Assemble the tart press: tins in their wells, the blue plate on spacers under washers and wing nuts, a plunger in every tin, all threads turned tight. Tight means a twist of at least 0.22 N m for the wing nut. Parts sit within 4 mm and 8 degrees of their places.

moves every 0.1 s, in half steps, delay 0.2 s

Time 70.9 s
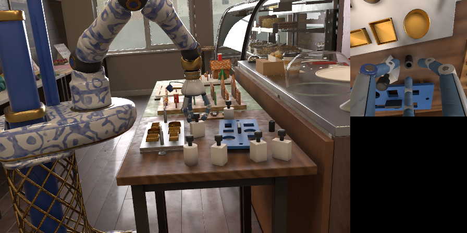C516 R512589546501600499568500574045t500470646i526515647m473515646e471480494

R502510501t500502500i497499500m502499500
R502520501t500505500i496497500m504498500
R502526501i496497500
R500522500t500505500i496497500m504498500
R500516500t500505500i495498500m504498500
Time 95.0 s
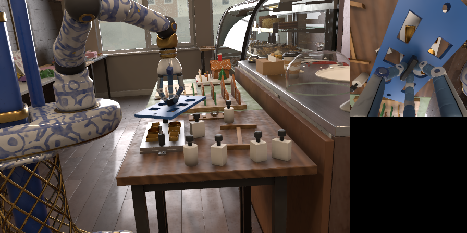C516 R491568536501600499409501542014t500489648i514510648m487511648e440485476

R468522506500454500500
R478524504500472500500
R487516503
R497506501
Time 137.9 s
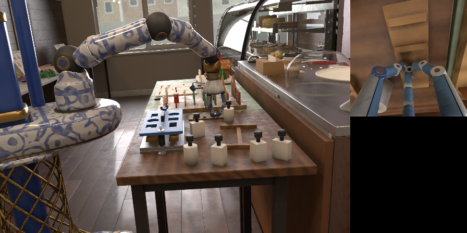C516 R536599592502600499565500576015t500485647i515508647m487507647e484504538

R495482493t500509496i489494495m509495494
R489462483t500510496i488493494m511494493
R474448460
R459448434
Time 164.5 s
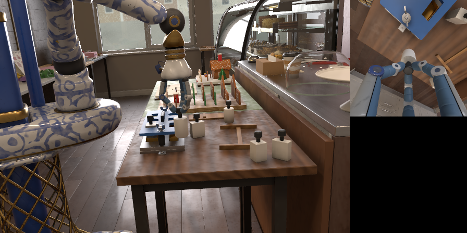C516 R497562489502600498599499513017t500483646i514508646m486508646e421468483

R450462598
R449472600
R448480602
R448496602e480476539
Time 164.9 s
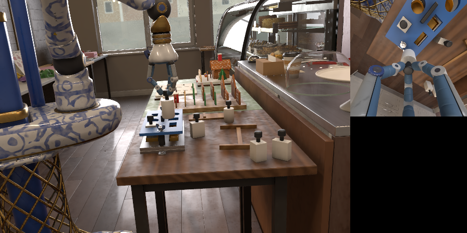C516 R488552508501600497599499513017t500483646i514508646m486508646e414457494

R450512598502502501500e490484533
R458536582
R468554562i486491492
R481554537
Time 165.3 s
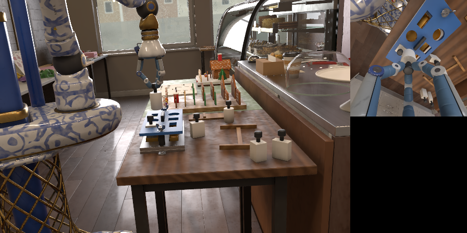C516 R478551529501600497599499513017t500483646i514508646m486508646e409451504

R492544516
R497526505
R499510502502500501500
hold
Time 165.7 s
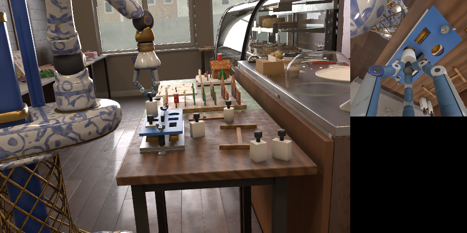C516 R473562538501600498599499513017t500483646i514507646m486508646e415449511

hold
hold
R502500501
R502504501
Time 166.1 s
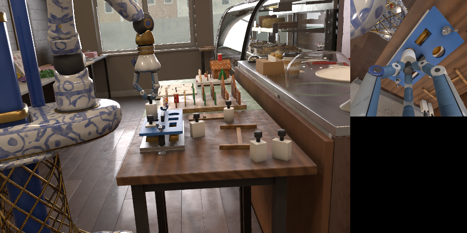C516 R473563538500600499599500513017t500483646i514507646m486508646e416449511

R501508503
R499514502
R500522500
R500528500
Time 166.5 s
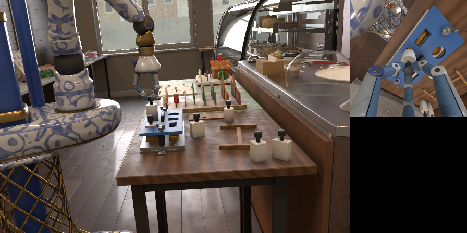C516 R473564538500600499599500513017t500483646i514507646m486508646e417450511

R500536500
R499542502
R500540500
R500530500
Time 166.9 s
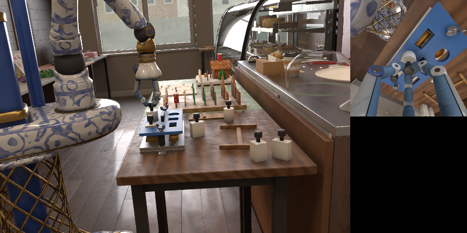C516 R473571538500600499599500513017t500483646i514507646m486508646e422451511

R498516499
hold
R500500500
hold
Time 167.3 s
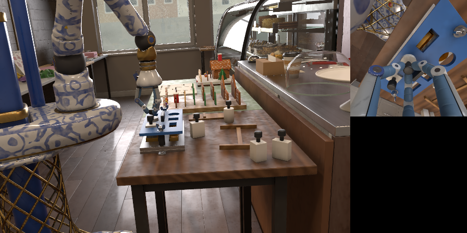C516 R473577538500600499599500513017t500483646i514507646m486508646e428453510

hold
R500502500t500509496i489493494m511493494
R500504500t500503499i496498498m504498498
Rt500499500i501500500m499500500
Rt500499500i501501500m499501500
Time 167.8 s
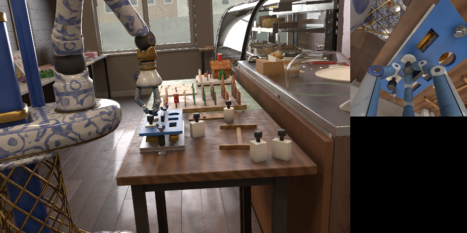C516 R473577538501600498599500513017t500483646i514507646m486508646e428453510

R500496500t500498500i501501500m499501500
R500490500t500498500i502501500m498501500
R500476500t500494500i506503500m495503500
R507462499i506504500m494504500
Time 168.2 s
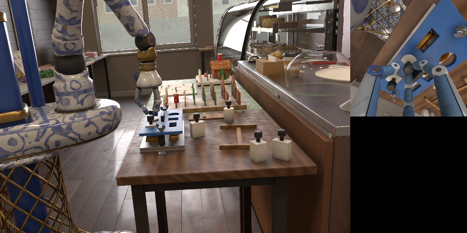C516 R473577538501600499599500513021t500481646i516509646m484509646e428453510

R540462496500498500500t500495500
R574470491i503502500
R596484488502496501500
R600498488i501501500
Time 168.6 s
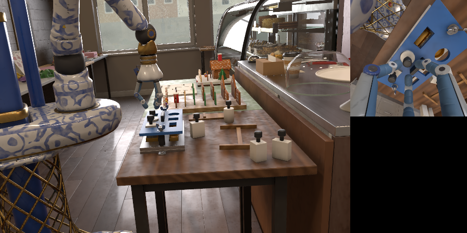C516 R476571538501600498599499513033t500475646i521512646m479512646e425452510

R602508489501496498500
R599516490499496497500m499500500
R590522490
R576526492499498497500
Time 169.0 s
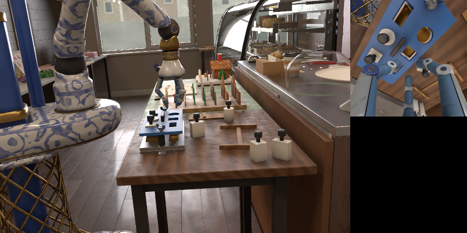C516 R496569535500600500599500516036t500474646i523513646m478513646e438460502

R553528493
R529526497499498497500
R512514499
R504504500
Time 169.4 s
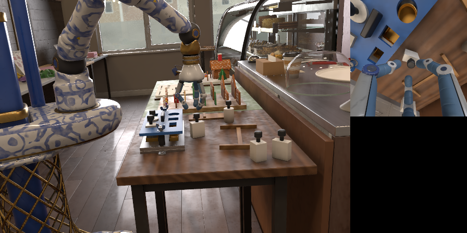C516 R512575533500600499599500517037t500474646i523513646m477513646e451470500

hold
hold
R500510500t500502500i498499500m502499500
R500520500t500504500i496498500m504498500
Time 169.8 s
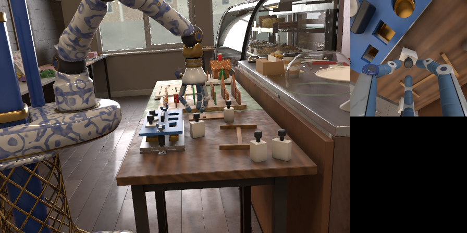C516 R514576533501600499598499518037t500474646i523513646m477513646e452472500

R499524502
R500522500t500504500i496498500m504498500
R500516500t500504500i496498500m504498500
R500508500i496498500m504498500
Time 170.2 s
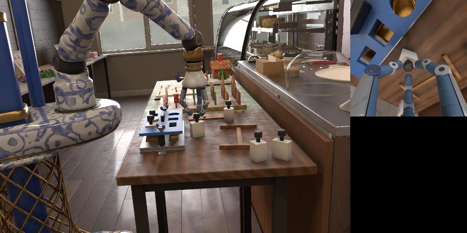C516 R514580533501600499598499518030t500478646i520512646m480511646e454473500

Rt500504500i496497500m504498500
Rt500504500i496497500m504498500
Rt500504500i496497500m504498500
R500502500t500501500i499499500m501500500
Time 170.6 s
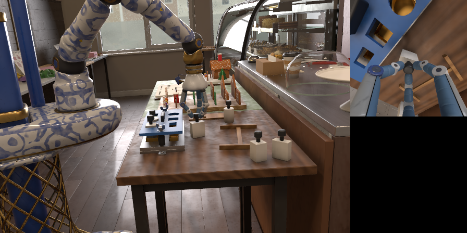C516 R514582533501600499598499518020t500482646i516509647m484509646e455474500

Rt500505498i493496496m507496497
Rt500510495i487492492m512492492
R500498500t500513494i483490490m516490490
R500478500t500512494
R498456499
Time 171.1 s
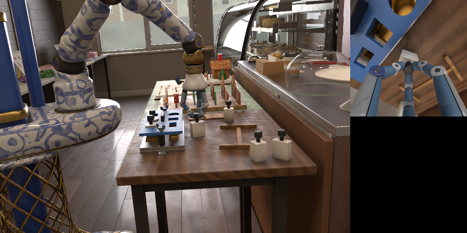C516 R514582533501600499598499518017t500483646i514508646m486508646e455474500

R497442501500492500500t500508496i490494494m510494495
R494438504500482500500t500509496i489493494m511494494
R487438507500472500500t500510495i487492493m512493493
R479440510500466500500t500512494i485491491m514492492
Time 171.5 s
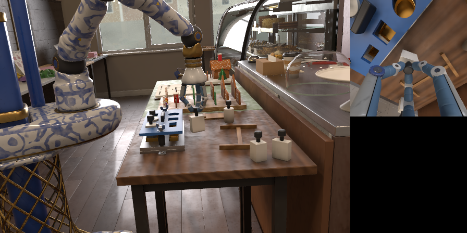C516 R513575533501600499598499520017t500483646i514508646m486508646e451471500

R470446514500462500500
R466454518499462502500
R460460522499462502500m514491491
R454466524499464502500
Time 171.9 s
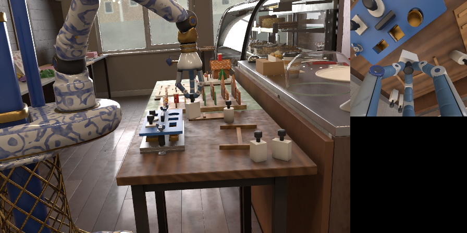C516 R509562535502600499591499542016t500483646i514508646m486508646e444466499

R451474526500464500500
R448480527500464500500
R448486527501464503500
R445490528501462503500
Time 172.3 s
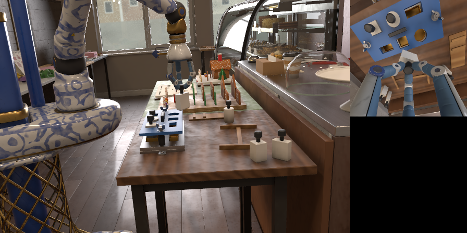C516 R500555540502600499577499564016t500483646i514508646m486508646e437461500

R445496528499462502500
R445500528500464500500
R447508529502464501500
R447514529501464503500
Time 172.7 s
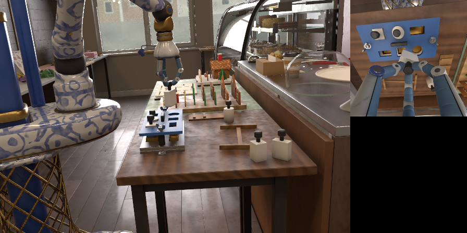C516 R489553547502600499557500582016t500483646i514508646m486508646e431459499

R449522525499464502500
R454528524499464502500
R469532518502472501500
R482532509502484501500
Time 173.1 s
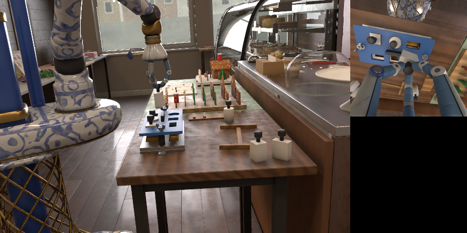C516 R478556553502600499533501594016t500483646i514508646m486508646e429459498

R491520504
R497508501500498500500
hold
hold
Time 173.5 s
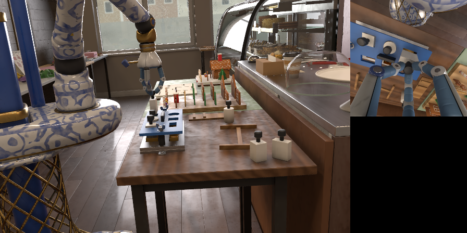C516 R473562555501600499520500598016t500483646i514508646m486508646e431460498

hold
R502504501499500502500
R502508501497498505500
R501512503t500512494i486490491m514491492
R499514502
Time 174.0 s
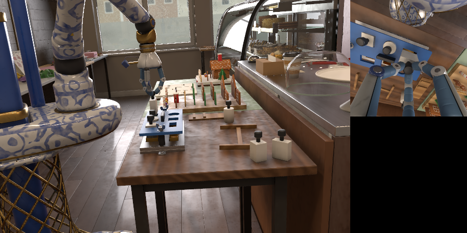C516 R473563555501600499520501598016t500483646i514508646m486508646e432460498

R500520500
R500528500
R500536500
R500542500
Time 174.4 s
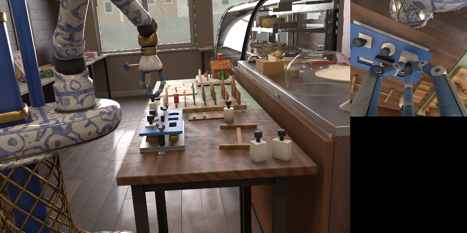C516 R473566555499600498519502598016t500483646i514508646m486508646e435461499

R500538500
R500530500
R499516502
R499506502
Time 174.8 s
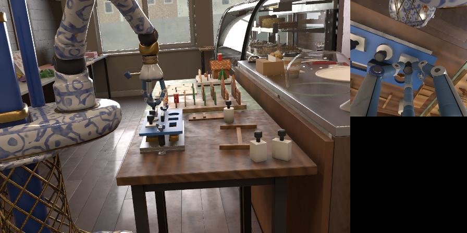C516 R474575555499600498519502598016t500483646i514508646m486508646e441462501

hold
hold
R501502498t500510496i489492494m510493495
Rt500503498i496497498m504498498
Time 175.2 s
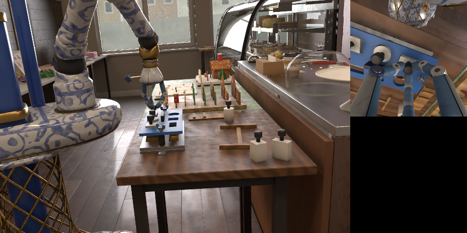C516 R474577556499600498519502598016t500483646i514508646m486508646e442463502

R500502500t500499500i501500500m499500500
Rt500499500i501501500m499501500
R500496500t500499500i501501500m499501500
R500490500t500498500i502501500m498501500
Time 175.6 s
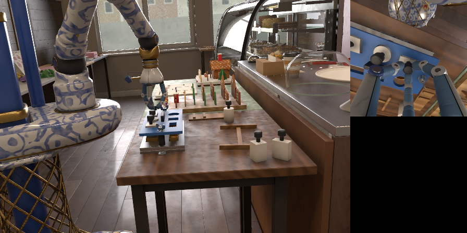C516 R474577555499600498519502598019t500481646i515508647m485508646e443463502

R502474501t500494500i505503500m495503500
R508458502t500493500i507504500m493504500
R540452509t500495500
R574456518
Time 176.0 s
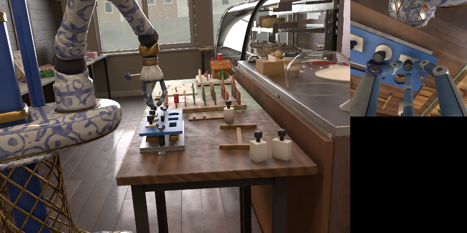C516 R474574556499600498519502598027t500477647i518510647m482510646e441462502

R598470523
R604482524501502498500
R605490527
R607496528
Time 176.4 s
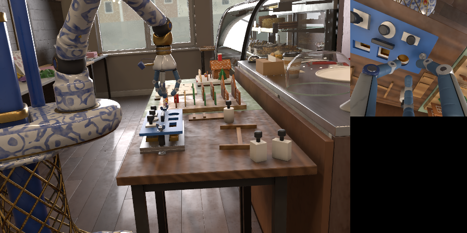C516 R489566559499600498519502598036t500474647i523513647m477513646e445464502

R608502526
R608506526500502496500
R608508526
R608512526
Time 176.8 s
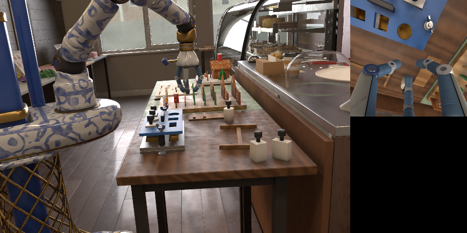C516 R511565564499600499520502598037t500474647i523513647m477513646e459473507

R606518525
R604524524502502496500
R596530522
R582534519
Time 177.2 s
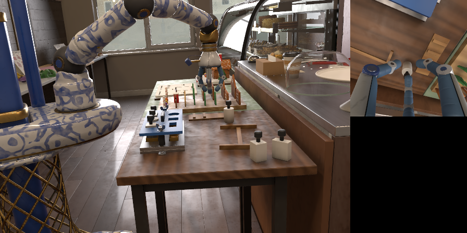C516 R533568569499600499521501598037t500474647i523513647m477513646e472485516

R556534513
R532530507
R513520502
hold
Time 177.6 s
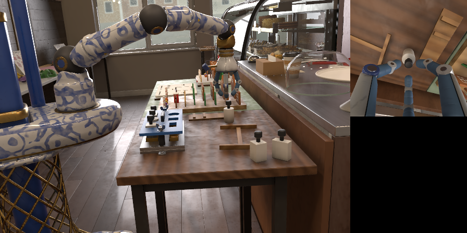C516 R548574572500600499521501598037t500474647i523513647m477513646e481498527

R500500500
hold
R500500500t500503500i498499500m502499500
R499510502t500505500i496498500m504498500
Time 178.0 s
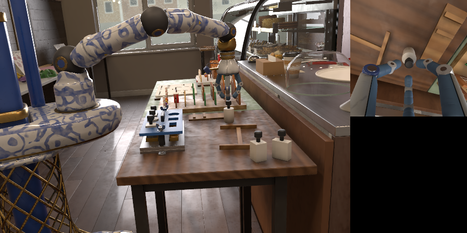C516 R549576572501600499521501598037t500474647i523513647m477513646e482500527

R499520502501502498500i496498500
R499526502t500505500i496498500m504498500
R500522500t500505500i496497500m504498500
R500516500t500505500i496497500m504498500
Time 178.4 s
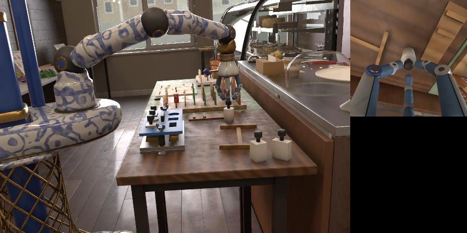C516 R549579573502600499522500598029t500478646i520511647m481511646e482500527

R500510500t500505500i496497500m504498500
Rt500505500i495498500m504498500
Rt500501499i498499499m501499499
Rt500505497i492496496m507496496
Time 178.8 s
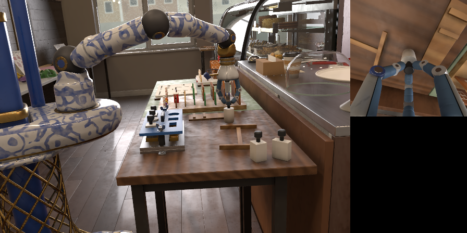C516 R549582573502600500522500597019t500484647i516509647m484509647e483502527

Rt500510495i487492492m513492493
Rt500513493i484491490m516491491
Rt500512494i484491491
R498496499
R493476496
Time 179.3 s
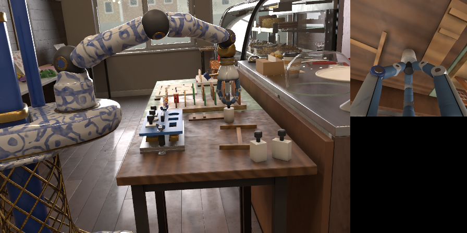C516 R549582573502600500522500598017t500485646i514508646m485508646e483502527

R483454494
R455442484
R427438476
R406444468
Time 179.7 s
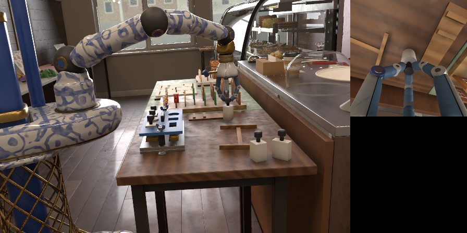C516 R547578572502600499522500597016t500485646i514508646m485509646e481499525

R398454466
R396464467
R394468466
R392472465
